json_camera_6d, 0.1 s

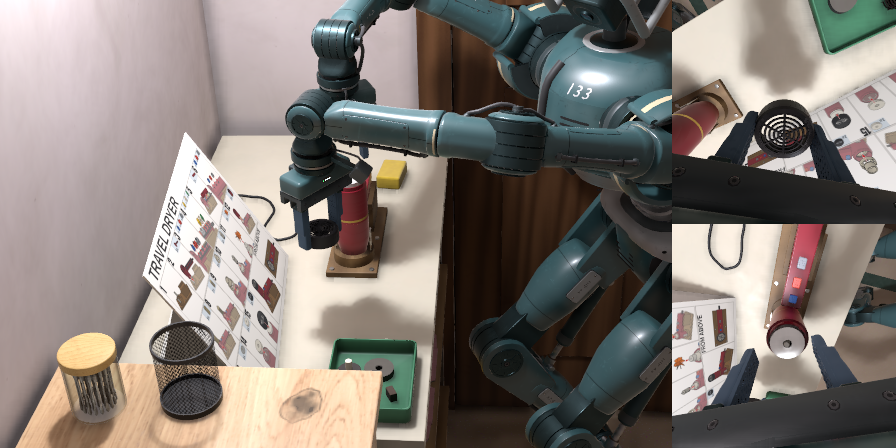R 13 -117 1800, 7 84 54, 94 -23 24, 60. L -25 13 1694, 6 84 54, -70 42 -57, 57. Base. Camera 1077, -7 -84 -53
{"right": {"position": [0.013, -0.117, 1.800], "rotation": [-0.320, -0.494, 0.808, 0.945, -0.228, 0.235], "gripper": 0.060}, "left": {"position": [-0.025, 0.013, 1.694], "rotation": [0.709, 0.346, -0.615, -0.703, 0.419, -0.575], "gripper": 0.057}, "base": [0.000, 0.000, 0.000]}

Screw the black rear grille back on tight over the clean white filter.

{"right": {"position": [-0.008, -0.144, 1.823], "rotation": [-0.320, -0.494, 0.809, 0.945, -0.228, 0.235], "gripper": 0.060}, "left": {"position": [-0.014, -0.038, 1.712], "rotation": [0.631, 0.388, -0.672, -0.773, 0.381, -0.507], "gripper": 0.048}, "base": [0.000, 0.000, 0.000]}
